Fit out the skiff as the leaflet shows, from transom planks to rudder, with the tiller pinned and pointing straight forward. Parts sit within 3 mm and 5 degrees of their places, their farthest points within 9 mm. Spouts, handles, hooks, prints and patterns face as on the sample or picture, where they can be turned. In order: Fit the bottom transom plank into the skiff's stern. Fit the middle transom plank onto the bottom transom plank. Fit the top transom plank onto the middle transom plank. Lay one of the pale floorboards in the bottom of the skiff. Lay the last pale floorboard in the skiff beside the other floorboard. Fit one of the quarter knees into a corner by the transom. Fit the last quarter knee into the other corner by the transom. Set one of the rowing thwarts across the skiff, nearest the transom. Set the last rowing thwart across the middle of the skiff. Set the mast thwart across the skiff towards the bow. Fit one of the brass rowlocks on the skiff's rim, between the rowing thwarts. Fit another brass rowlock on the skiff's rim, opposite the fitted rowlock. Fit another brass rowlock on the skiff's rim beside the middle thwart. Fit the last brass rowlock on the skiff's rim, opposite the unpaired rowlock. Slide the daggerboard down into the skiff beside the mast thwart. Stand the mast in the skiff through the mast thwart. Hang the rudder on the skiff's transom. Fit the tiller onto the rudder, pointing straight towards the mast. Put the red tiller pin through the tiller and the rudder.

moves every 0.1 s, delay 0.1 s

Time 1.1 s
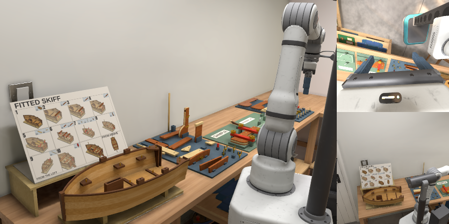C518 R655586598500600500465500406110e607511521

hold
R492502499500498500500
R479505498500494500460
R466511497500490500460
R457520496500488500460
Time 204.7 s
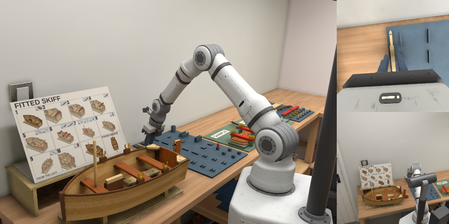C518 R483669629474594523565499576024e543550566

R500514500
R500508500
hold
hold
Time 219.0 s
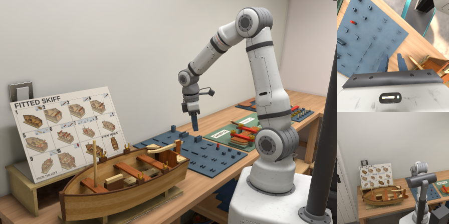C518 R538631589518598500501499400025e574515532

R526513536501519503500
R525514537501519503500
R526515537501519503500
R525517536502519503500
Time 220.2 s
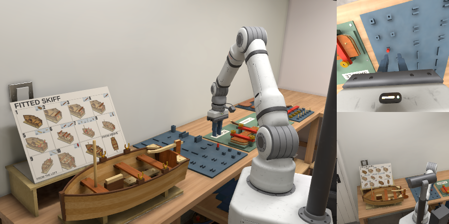C518 R569657634501600498425500434025e582532568

R505519507502508501500
R501512502
R500507500
R500503500
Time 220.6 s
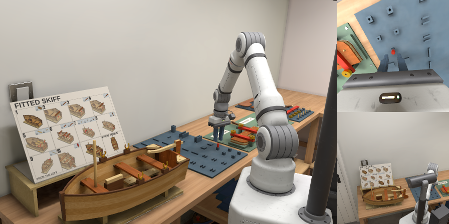C518 R571664637500600500419500442025e583538574

hold
hold
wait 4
R500508500
R499516500
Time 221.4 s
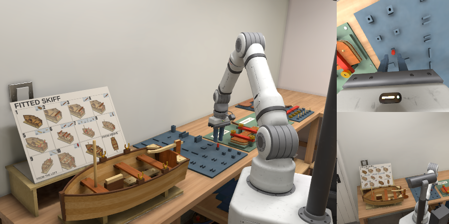C518 R571665637500600500419500442025e583538575

R499515500
R500509500
hold
R500501500
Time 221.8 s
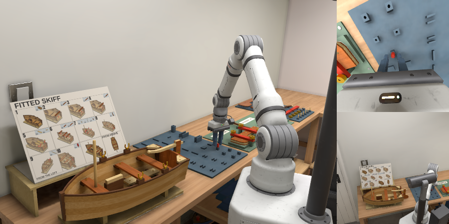C518 R571670637500600500419500442025e583541578

R500500500500500500475
hold
hold
hold
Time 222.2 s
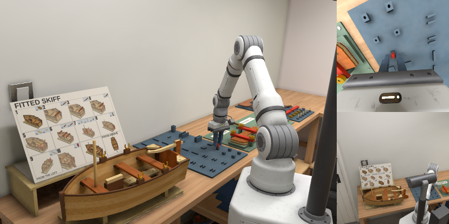C518 R571670637500600500419500442016e583541578

hold
hold
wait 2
R500491500
R499482498500501500500
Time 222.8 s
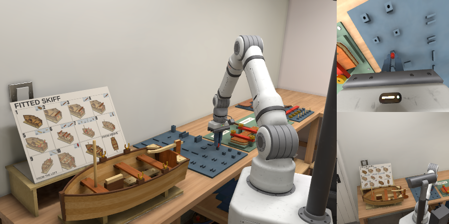C518 R571670637500600500419500442010e583541578

R494475490500507500500
R488473481500513500500
R482473473500516500500
R479475468499518500500
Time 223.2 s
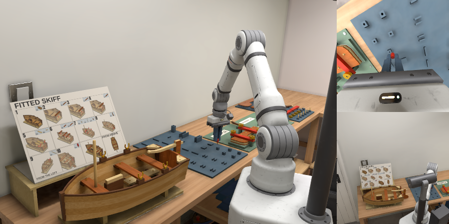C518 R569661633500600500413500450010e582534571

R477476466499519500500
R477477465499519500500
R477478464500519500500
R477479464500519501500
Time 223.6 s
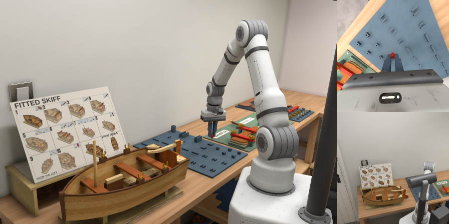C518 R559650619500600500403501475010e579525557

R476479464499518501500
R476480464499518500500
R476480465499519500500
R476481464499519500500
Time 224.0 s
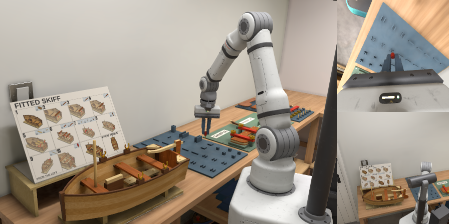C518 R549642603500600500400500503010e578518543

R476481464500519501500
R476482463500519501500
R476482463499519500500
R475483464499519500500
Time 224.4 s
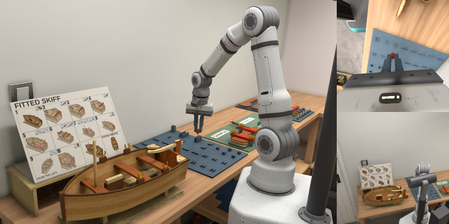C518 R539633587500600501405500531010e579514530

R475484463499519500500
R475486463500518501500
R476488464500518501500
R477492467499517500500
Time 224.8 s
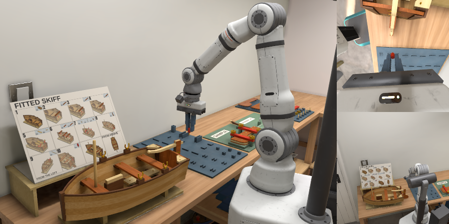C518 R528627571501600501417500556010e581511520

R483499477499512500500
R491506488500507500500
R497508495
R499506499
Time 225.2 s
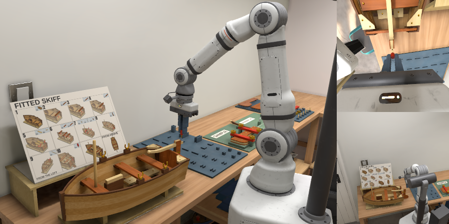C518 R521626561501600500429500570010e580511517

R500503500
hold
hold
hold
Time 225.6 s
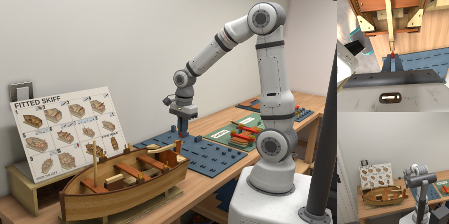C518 R521627561501600500429500570010e580511518

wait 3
R500501500
R499504500
R500505500
R500506500
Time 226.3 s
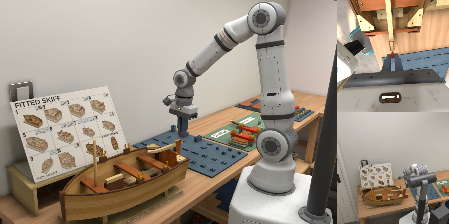C518 R521628561501600500429500570010e579511518

R500506500
R500506500
R500505500
R500505500
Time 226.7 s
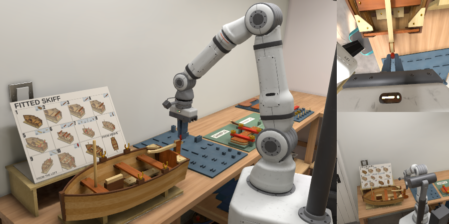C518 R521631561501600500429500570010e578512519

R500505500
R500505500
R500503500
hold
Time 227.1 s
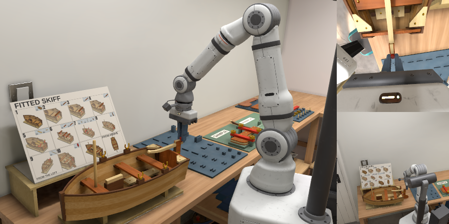C518 R521633561501600500429500570010e576512520

R500501500
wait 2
R499501500
R498501499
hold
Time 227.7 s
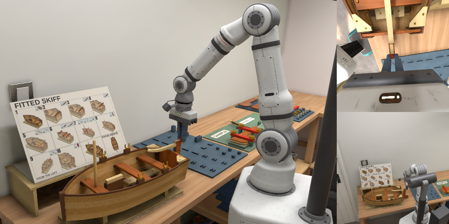C518 R520633561501600500429500570010e576512520

hold
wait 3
R499501499
hold
hold
